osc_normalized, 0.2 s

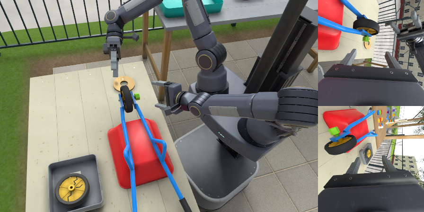R 480 -325 974, 47 78 -42, 22 36 91, 66. L 373 -179 908, 20 -86 -46, -13 -49 86, 87. Base. Camera 787 340 1652, -40 -48 -78, -81 58 6

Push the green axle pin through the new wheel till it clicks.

done
